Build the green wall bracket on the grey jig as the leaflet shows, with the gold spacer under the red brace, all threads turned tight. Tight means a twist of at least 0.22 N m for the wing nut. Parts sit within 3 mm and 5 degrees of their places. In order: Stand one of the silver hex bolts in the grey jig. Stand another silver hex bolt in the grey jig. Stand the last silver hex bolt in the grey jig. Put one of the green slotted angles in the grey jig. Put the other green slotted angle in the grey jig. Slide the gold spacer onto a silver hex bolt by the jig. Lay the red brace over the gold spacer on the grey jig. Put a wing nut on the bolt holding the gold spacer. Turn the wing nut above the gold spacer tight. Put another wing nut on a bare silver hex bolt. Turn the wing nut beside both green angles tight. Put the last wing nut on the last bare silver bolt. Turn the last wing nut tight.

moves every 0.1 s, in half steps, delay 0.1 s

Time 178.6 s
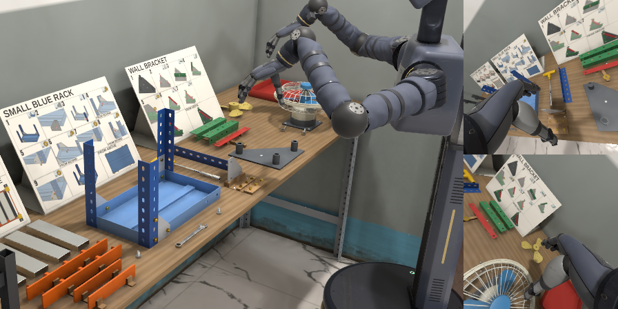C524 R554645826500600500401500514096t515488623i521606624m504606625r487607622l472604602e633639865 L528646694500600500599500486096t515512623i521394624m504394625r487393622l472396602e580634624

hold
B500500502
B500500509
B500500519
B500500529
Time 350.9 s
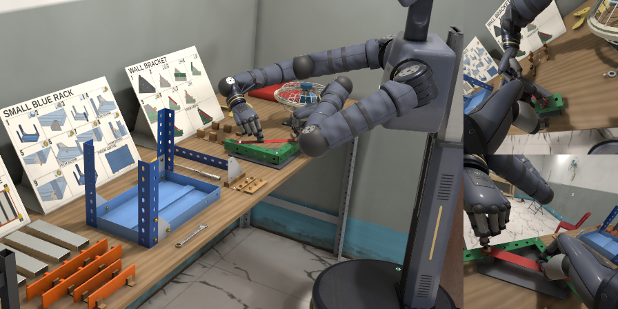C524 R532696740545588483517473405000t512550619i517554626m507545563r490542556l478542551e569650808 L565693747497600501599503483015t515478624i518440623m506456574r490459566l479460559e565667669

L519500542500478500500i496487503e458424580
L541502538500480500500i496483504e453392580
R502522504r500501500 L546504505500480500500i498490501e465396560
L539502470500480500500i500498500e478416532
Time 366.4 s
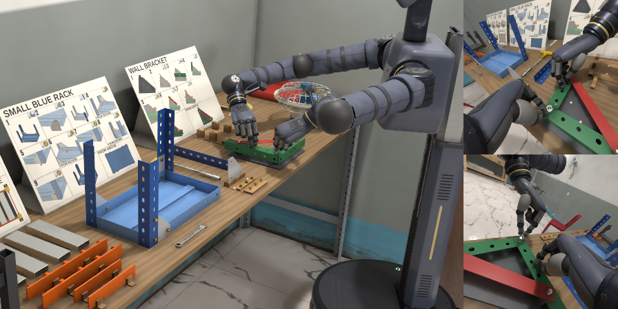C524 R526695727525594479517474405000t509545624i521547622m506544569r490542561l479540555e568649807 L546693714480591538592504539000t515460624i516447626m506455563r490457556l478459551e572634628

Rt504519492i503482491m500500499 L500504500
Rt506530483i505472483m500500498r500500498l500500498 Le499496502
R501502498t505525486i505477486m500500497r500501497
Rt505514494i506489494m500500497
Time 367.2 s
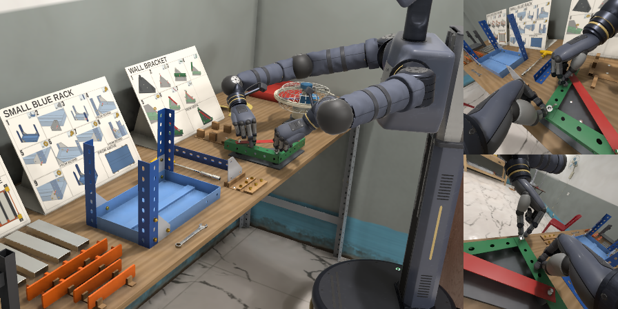C524 R525695727525594479517474405000t508549623i520541619m506547565r490543556l478541551e568649807 L546693714480591538592504539000t515460624i516447626m506455563r490457556l478459551e571634628

Rt502495502m501497501r500499502l501499502 Lt500501500i500499500
Rt501497501i501503501r500499503l501499503 Lt500502500i499498500
Rm500498501r500499503 Lt500503500i499497500
Rm500498501 Lt500506500i499493500m500500502r500501501l500501501
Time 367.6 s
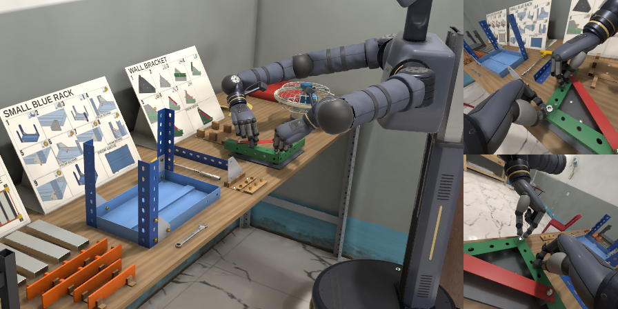C524 R525695727525594478517474405000t510547624i522545621m507546566r490542559l479540554e568649807 L546693714480591538592504539000t515463624i516444626m507455563r490457556l478459551e571634628

Rl500500501 Lt500514500i499485499r500501502l500501504
Rm500498501 Lt500514500i499486499m500501507r500502506l500501503
Lt500510500m500503506r500501504l501501506
Lm500501507r500501507
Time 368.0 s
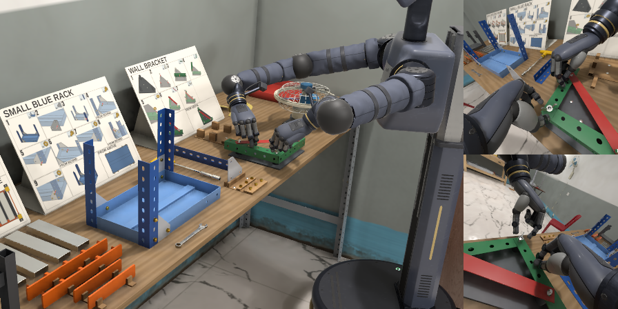C524 R525695727525594479517474405000t510547624i522546621m506545567r490542560l478540555e568649807 L546693714480591538592504539018t515476624i515430625m507456569r490459561l478460555e571634628

Rm500499501 Lm500500505r500501505l501501504
Lr500501503l500500502
R502508501 L500500506496500499500r500500502l500500501
R502516501t501498501 L497500521482500493500
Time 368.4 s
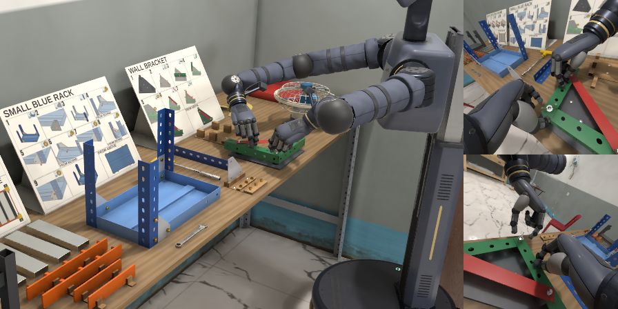C524 R525695727525594478517474405000t509547624i522546621m506545567r490542560l478540555e568649807 L546693714480591537592504539020t515478624i515428625m507456573r490460565l478461559e571634629

R500522503 L496498536471500488500
R502526501 L491498542468500486500e446480591
R503528500 L498498540468500486500e452474593
L516498540468506486500e460482590
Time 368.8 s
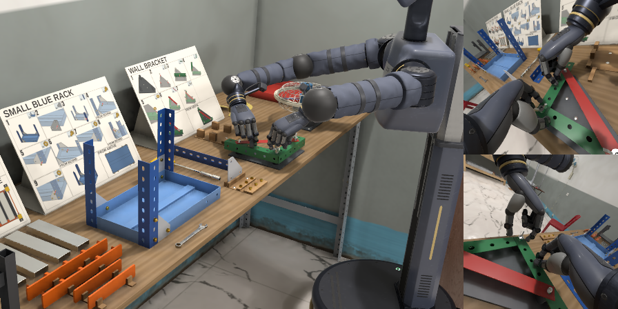C524 R525696728524594478516473405000t511550623i523547622m506546567r490542560l478540555e568650807 L546693722489598515592504538020t515478624i515428625m507456574r490460566l479461559e560630647

L535498530471510488500e472492579
L544500504478512492500e487490546
Rm500498501e503508497 L544502477487512494500e499470504
L524502450495512496500i501505500e513462466
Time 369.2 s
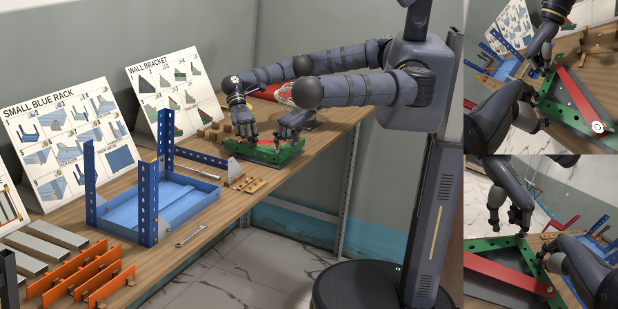C524 R525696728524594478517473405000t511550623i523547622m506546567r490542560l478540555e568649807 L555693723496600499595504530022t515478624i515426626m507456574r490460566l479461559e556626657

Rt499494502 L497502442498512499500i500505500e522470437
L466502450501512498500e529480432
L448502474501512498500
L444502507500512500500i499497500e507502482
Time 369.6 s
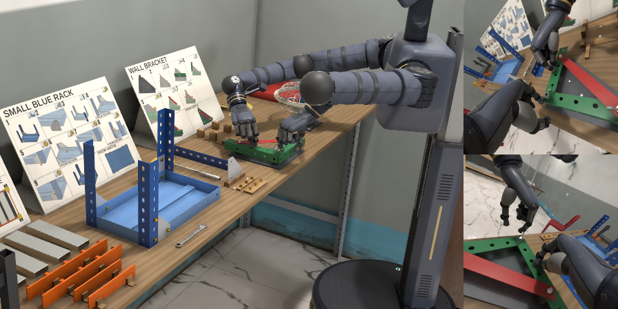C524 R525696728524594478517473405000t511549624i523547622m506545567r490542560l478540555e568649807 L551693714497600499598503521018t515478624i516434625m507456574r490460566l479461559e561621645

L457504535500512500500i499495500e494516510
L484502550500512500500i499495500e484510534
L514502546502512501500i500495501e485506537
L540500527503512500500e491500523
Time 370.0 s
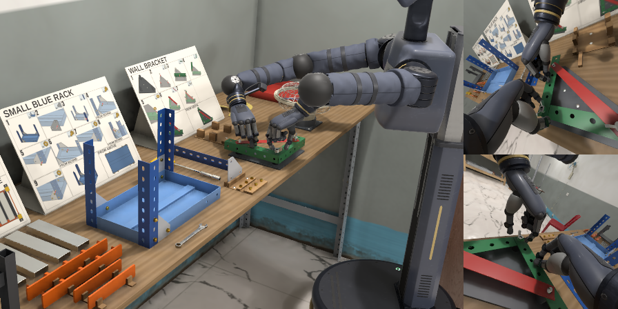C524 R525696728524594478517473405000t511550623i523547622m506545567r490542560l478540555e568649807 L547693722496600499599504512021t515478624i514426625m507456574r490460566l479461559e559623650

Ri501501500 L551502499501512498500
L543502468500512500500i501504500
Rt498494501 L523504448500512500500i501506499
L491502443500512500500i500507499
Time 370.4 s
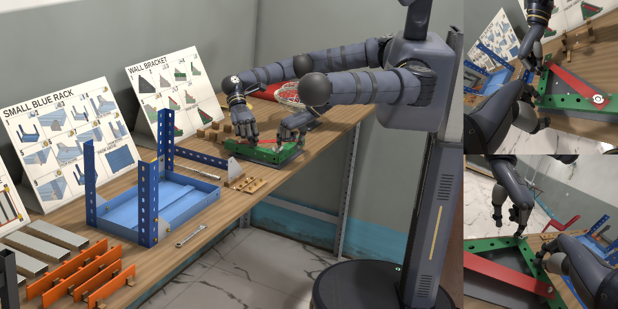C524 R525696728524594478516473405000t511550623i523547622m506545567r490542560l478540555e568649807 L556693719496600500600504503022t515478624i516426626m507456574r490460566l479461559e561623645

Rt498494502 L465502452500512500500i499505499
R504524495 L447502476498512499500
L444502505501512498500i499498500
L457502535501512498500i499495500e489490525
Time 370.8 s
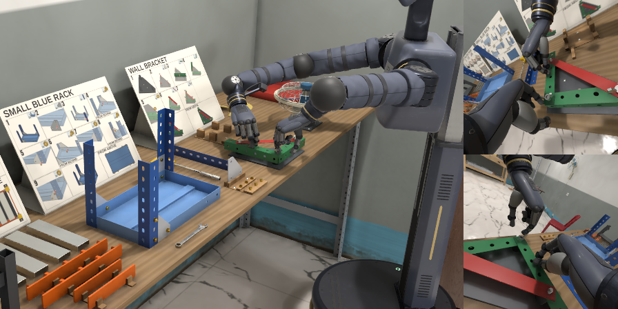C524 R525696727524594478517473405000t511550623i524548622m506545567r490542560l478540555e568649807 L548693714497600500600504493018t515478624i515434625m507456574r490460566l479461559e566621635

L484502550500512500500i499494501
Rt498493502i499499500 L516500545500512500500i499494501
Ri499499500 L538500527500512500500
L549502497500512500500i501500500
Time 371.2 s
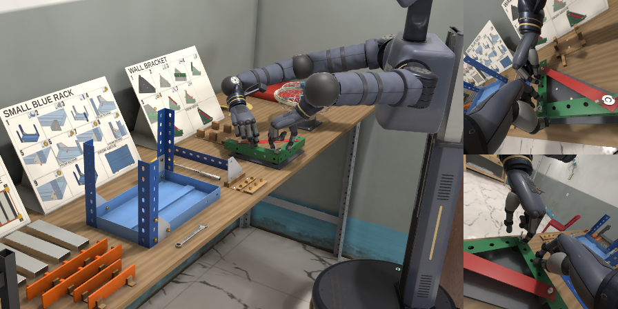C524 R525696727525594478517473405000t512552623i523549622m506546567r490542560l478540555e568650807 L550693722496600500599504485022t515478624i514425626m507456574r490460566l479461559e562621642

Rt497492502 L542502470500512500500i501503500
L518502447500512500500i501505499e537490437
Ri500499499 L491502443501512498500i501507499
L462502455501512498500i500507499
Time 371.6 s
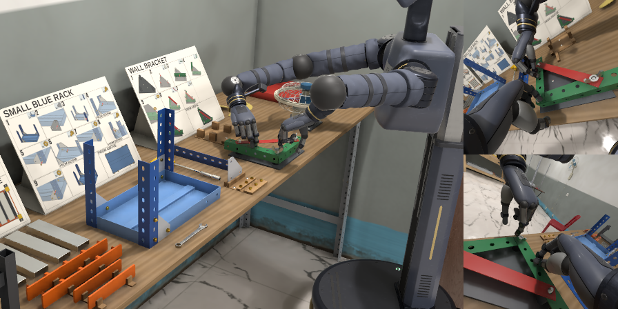C524 R525696728525594478517473405000t512553622i523549622m506545567r490542560l478540555e568650807 L555694714496600501597504475021t515478624i516428625m507456574r490460566l479461559e569620631

L444502479500512500500i499503500
Ri500499500 L441504510498510499500
L456504536498510499500i499496501
L488502551500512500500i499494501e471496541
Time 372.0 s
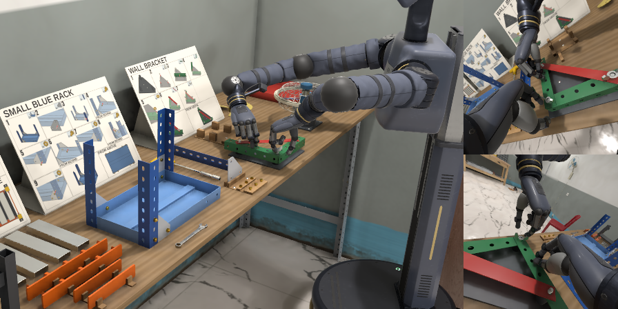C524 R525696727525594478517473405000t512552622i524548622m506545567r490542560l478540555e568650807 L546694715497600501594503467018t515478624i515433625m507456574r490460566l479461559e570619630

L519502545502512501500i499495501e476496532
L542500522502512501500i500496500
L549502495500512500500
L540502466500512500500
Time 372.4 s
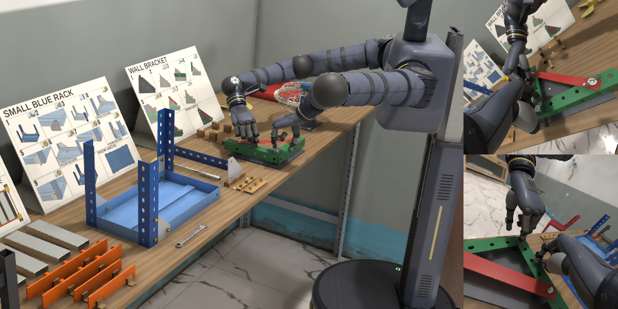C524 R525696727525594478517473405000t512552622i524548622m506545567r490542560l478540555e568650807 L553694720496600501591504459022t515478624i514424626m507456574r490460566l479461559e568619633

L517502449500514500500i501504500
L485502443500512497500i501506500e556490434
L459502455500512497500i500507499e543482455
L442502482500510500500i499505499e515484489
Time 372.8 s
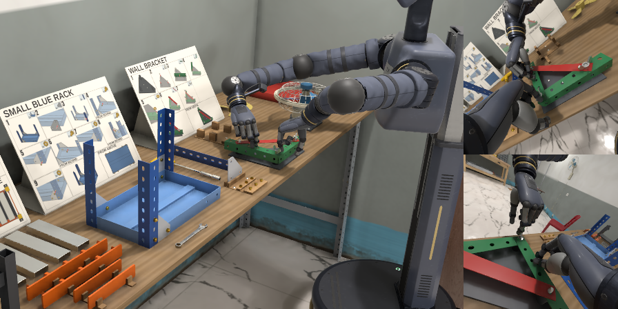C524 R525696727524594478517473405000t512552622i524548622m506545567r490542560l478540555e568650807 L552694711497600502587503450020t515478624i516430625m507456574r490460566l479461559e577617621

L443502512499510502500
L462502539500512500500
L488502548500512500500i499495501
L513502537500512500500i499495501
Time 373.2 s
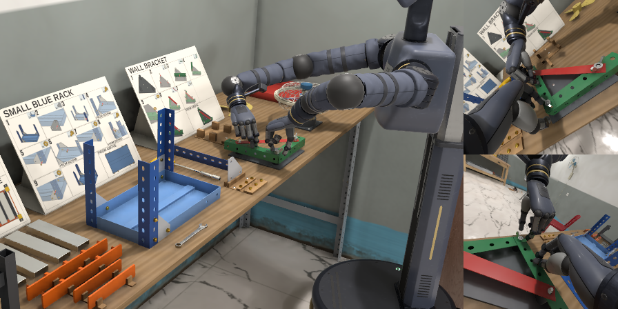C524 R525696727525594478517473405000t512552622i524548622m506545567r490542560l478540555e568650807 L545694716497600502582504443018t515478624i515433625m507456574r490460566l479461559e573616626

L524502521500512500500i499495501
L527502505500512500500
L517500496501512498500
L492496494501514498500i501502500
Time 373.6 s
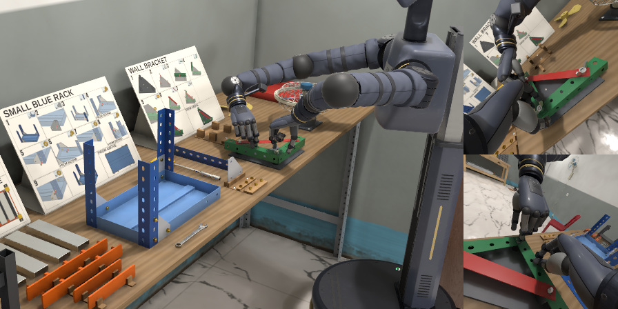C524 R525696727525594478517473405000t512552622i524548622m506545567r490542560l478540555e568650807 L550694719497600502577504436022t515478624i513424626m507456574r490460566l479461559e573616627

L478490495503514503500i501504500e512482489
Rm500499501 L477478493509512511500i501505500e522492477
L484476494514510514500i501502500e527506471
L491486495e519510477
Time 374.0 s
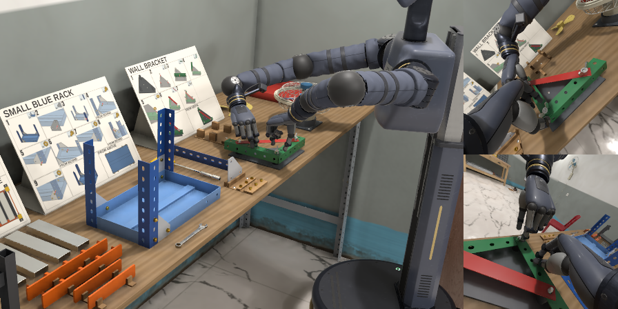C524 R525696727525594478517473405000t512552622i524548622m506545568r490542560l478540555e568650807 L546691718493599507571510430020t515478624i515428626m507456574r490460566l479461559e575614624

L497498497503502503500e506504492
hold
hold
hold
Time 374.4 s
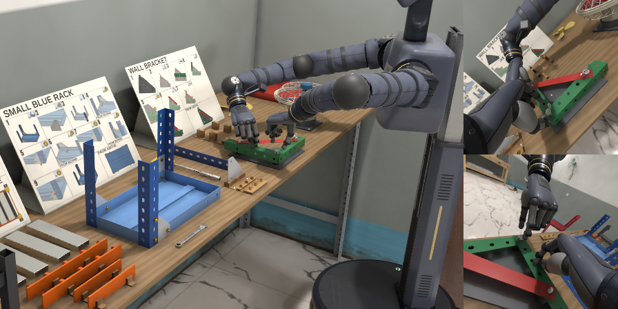C524 R525696727525594478517473405000t512552622i524548622m506545568r490542560l478540555e568650807 L546690718490599510569514429020t515478624i515429626m507456574r490460566l479461559e578615621

Le505524491
Le508542488
Le510548485
Le509544489
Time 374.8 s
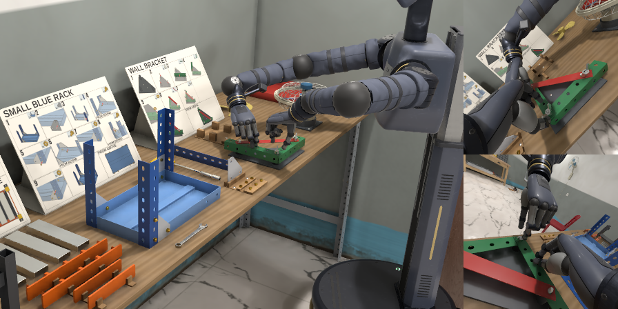C524 R525696727525594478517473405000t512552622i524548622m506545568r490542560l478540555e568650807 L546690718490599510569514429020t515478624i515429626m507456574r490460566l479461559e579622619

Le509542489
R503518500 L497500500500498500500t500495500i500507500e509542492
R503506500 L497502500501490498500
R502490501 L497504500500484500500t500495500i500507500
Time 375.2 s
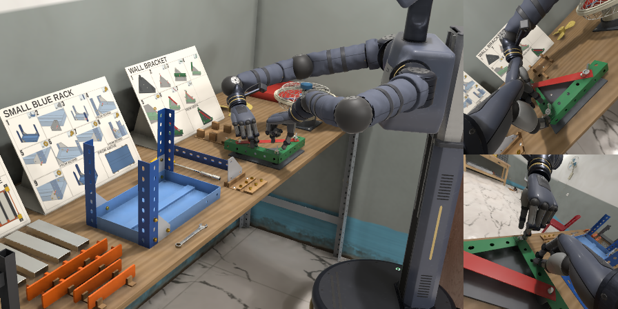C524 R525696727525594478517474405000t511551623i524548622m506545568r490542560l478540555e568649807 L545690718490599510571514431015t515474624i515433626m507456574r490460566l479461559e581630618

R499470510 L500504500500482500500t500495500
R496454526 L500502503500486500500t500496499i500506498r500500499
R493454549 L502508501t501492498i501509497m500500498r500500497l500500498
R488462566i498500500 L502514501500502500500t500499500i500499500m500500501r500501500l501500500
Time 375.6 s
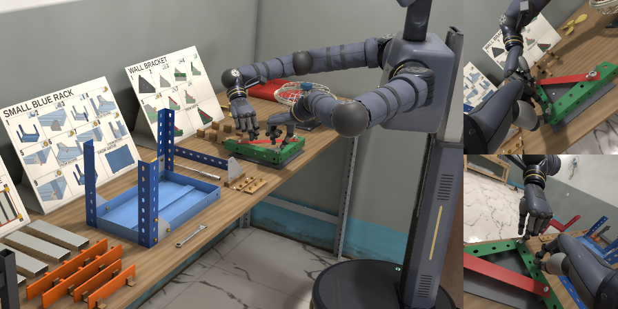C524 R525688733525595479517474405000t510544625i524547622m506544568r490542560l478540555e568646812 L545691718489599509578514439005t515469624i516441624m507456573r490460565l478461559e579632619

R487474573 L500518500500512500500r500500501
R489482569i498499500e509486536 L498516499500522500500l500500501
R490488558e505484528 L500514497500534500500
R492492543i499499500 L500508497500544500500
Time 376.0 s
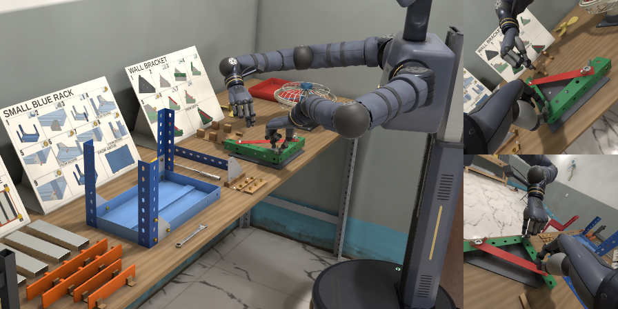C524 R522684747525594478517474405000t509544625i521547622m506544568r490542560l478540555e570643819 L545694718491599510567513427008t515469624i516437626m507456575r490460566l479461559e581631618

R497496529i499499500 L498504499500548500500e498458499
R497498519 L498500499500550500500
R498500512t501501500 L497500500500550500500
R499500507r500500501 L497500500500546500500e487472515
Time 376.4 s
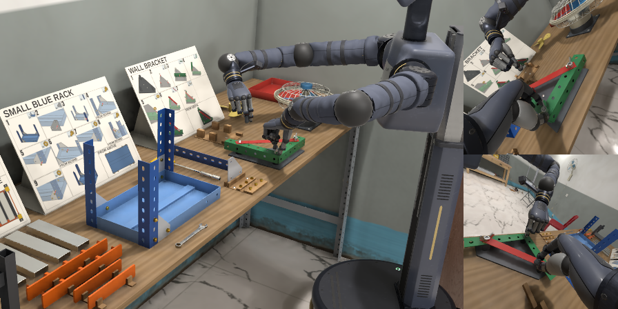C524 R521683752525594479517474405000t509543625i521547623m506544568r490542560l478540555e570642821 L545695718495599512537513408008t515469624i515436626m507456575r490460566l478461559e580621619

Rt501501500 L497498500500542500500i500501500
Rl501500501 L500498500500542500500t498500500e497540500
Ri499499500r500499501 L500500500501544498500
Rm500499501 L500502500501554498500i500502499e490564512
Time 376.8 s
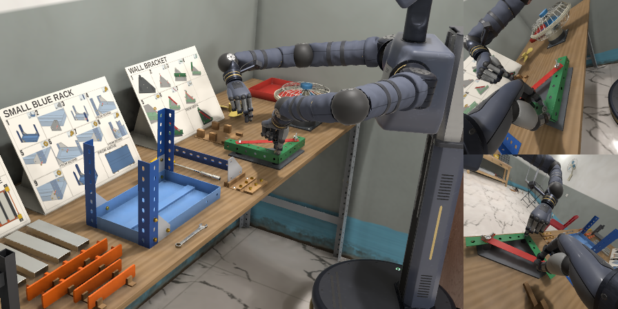C524 R521683752525594479517474405000t509543625i520547623m506545568r490542561l479540555e570642822 L545694717499599513508513401009t517470625i515435626m507456575r490460566l478461559e578626620

L499500502500576500500t496499500
Rt502501500i499500500l500500501 L499500502500594500500
Rm500499502r500500501l500499501 L497500503502604501500i500503499
Rt502501500l500499501 L497500503502606501500t495499499e435514595
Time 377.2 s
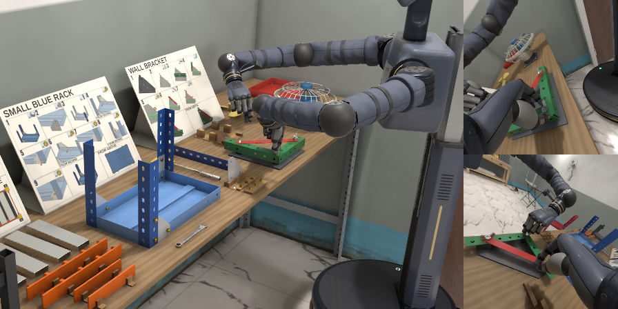C524 R521683752525594479517474405000t508542625i519547623m506544569r490541562l479540556e570642821 L544694718507599512448514416009t517470625i515435625m507456575r490460566l478461559e570636631

Rm500500502r500500502l500500501 L500500503500606500500
Ri501500500m500500502 L500498503500602500500t493499499i500504500e445498608
L500500503497592500500i500504499e458482596
L502500501499578502500t491498499i500505499
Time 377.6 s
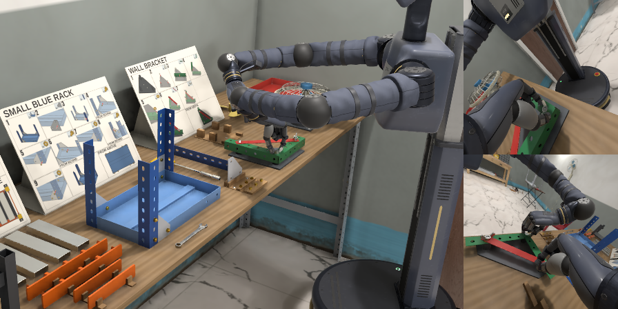C524 R521683752525594479517474405000t508542625i520547623m506544571r490541564l478540557e570642821 L544694718514599505406515471010t520471625i515435626m507456575r490460566l478461559e559636651

L500498500499564502500t489497499
L501498498499548502500t489496498e487490546
Lt488496498i501505499
L501500498499508502500t487496498
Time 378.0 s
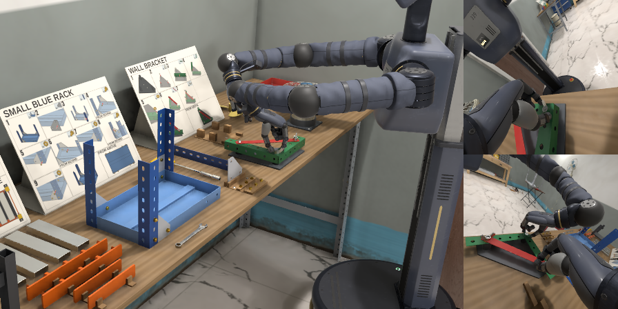C524 R521683752525594479517474405000t509542625i520547623m506544571r490541564l478540557e570642821 L544694719514599500401514503011t520471625i515435626m507456575r490460566l478461559e556634661

Lt486495498i501506498
Ri499499500 Lt485495498i501507498
L500498497500490500500t484500497i501501498
L501498496500454500500t483501497
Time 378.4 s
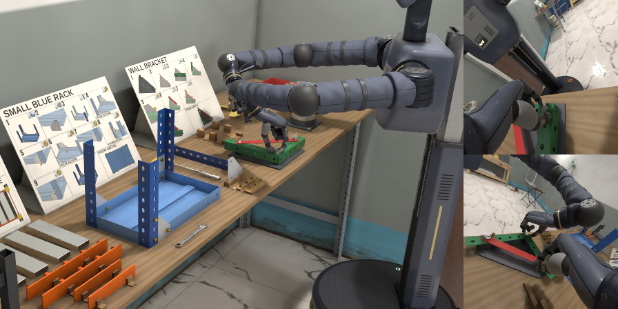C524 R521683752525594479517474405000t509542625i519547623m506544571r490541564l478540557e570642821 L544694719514599500401514502011t519471625i515435626m507456575r490460566l478461559e556634661

R501500498i500501500l501500501 L501496496500432500500t483502497i501500498e520502433
Rt502501500m500500501r500500501 L501488496502440501500
L503482500500460500500t496500499i500498500
Ri500499500 L502474501500474500500t509496501i500501501m500500499r500500499
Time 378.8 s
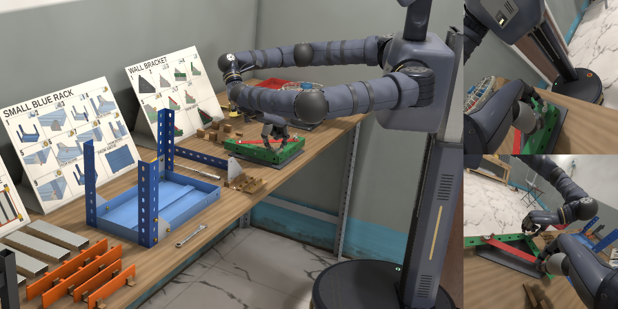C524 R521683752525594479517474405000t508542625i519548623m506544572r490541564l479540558e570642821 L544693718513599505410514459014t502474622i516434624m507456575r490460566l478461559e560634648

Rt502502500 L499472502500486500500t512492501i500505500m500500497r500500497l501500497
Rt502501500r500500499 L500484497500494500500t510491500i501507499
Rt502501500 Lt505504502i500497501m499500501r500500501l500500501
Ri500501500r500499500 Li499494501l500500502
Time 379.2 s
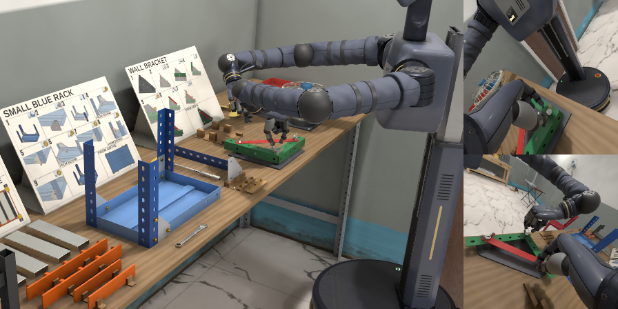C524 R521683752525594479517474405000t508542625i519547624m506544572r490541564l479540558e570642821 L544689718512599506413514453005t514468623i516438624m507456572r490460564l479461557e561633645

Rm500499501r500500501
Rr500500501l500499500 Lt500503500l500500501
Ri500499499
hold
Rt502502500r500500499
Rt502503500i500498500m500500499l500501499
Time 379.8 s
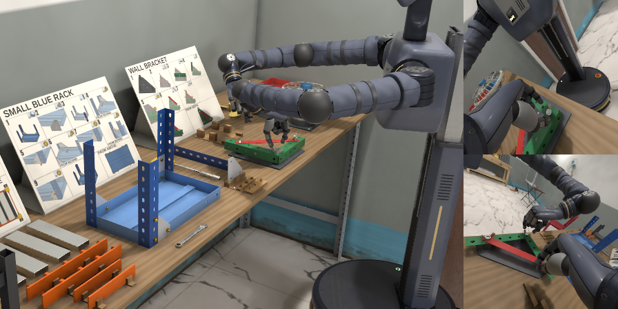C524 R521683752525594479517474405000t509542625i519548623m506544572r490540564l479539558e570642821 L544689718512599506413514453016t515475624i515432625m506456574r490460566l478461560e561633645

Rm500500498r500500498
Rl500501498
Rt502501500i499500500m500499499l501500500
Rt502500500i500501500m500499501r500500501
Rl500499501
Rm500500501l500500501
Rt502501500i500499500l500500501
Rt502502500
hold
Rt502501500i500500499
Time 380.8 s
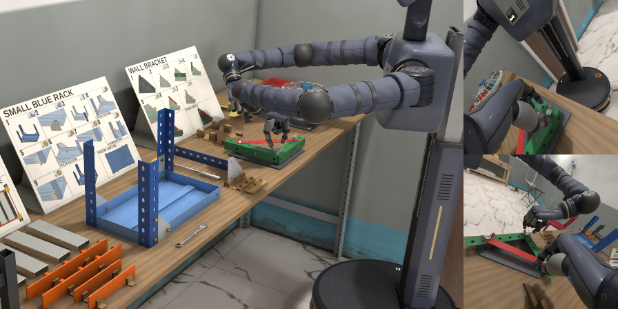C524 R521683752525594479517474405000t508542625i519547623m506544572r490541564l479539558e570642821 L544689718512599506413514453016t515475624i515432625m506456574r490460566l478461560e561633645

Ri500501500m500500501
Ri500500499r500500501
Rt502503500i500498500r499500500
Rm500500499r500500499l500500499
hold
Rt503501500i500501500
Rt502500500m500499500r500500501l501500501
Rm500499501
Rt502502500i500499500
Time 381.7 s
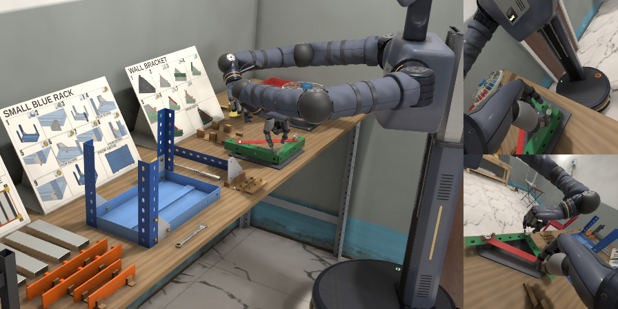C524 R521683752525594479517474405000t509542625i519548624m506543573r490540565l479539558e570642821 L544689718512599506413514453016t515475624i515432625m506456574r490460566l478461560e561633645

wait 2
Rt502502500i500500499
Rt502501500i500501500
Rt502502500i500500499
Rt502504499i500499499
Rm500500499r500500499l500500499
Rt502504499i500498500
Rt502504499i500497499m501500497r500500498l500500498
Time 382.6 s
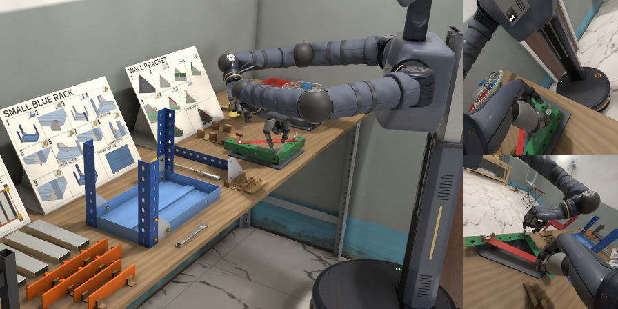C524 R521683752525594479517474405000t509543625i519548623m506544572r490540564l479539558e570642821 L544689718512599506413514453016t515475624i515432625m506456574r490460566l478461560e561633645

Rt502503499i500497499r500500498
Rt502501500i500499499
Ri500499500m500500501
R500500503t503503500i501497499m500500501
R497500516500502500500t502496501i500504501r500500501l500500501
R494500535500504500500t501488502i498519502m500500502r500500502l500500502
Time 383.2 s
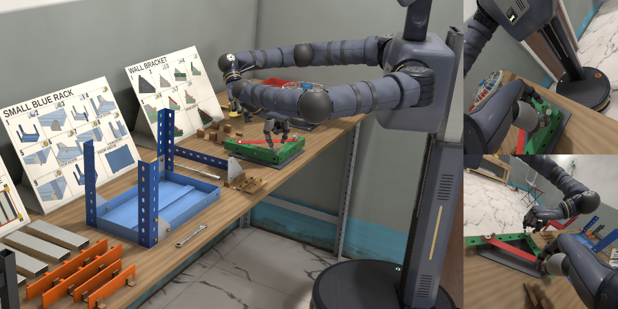C524 R521683753525594479516474405000t509542625i520548623m507544571r490540563l479539557e571642822 L544689718512599506413514453016t515475624i515432625m506456574r490460566l478461560e561633645

R493500554503506500500t500476502i499526501
R492502572503508500500t503481501i498525500m500500503r500500502l500500502
R486502591503512500500t503484499i498515499r500500502
R484504605503514500500i498507500
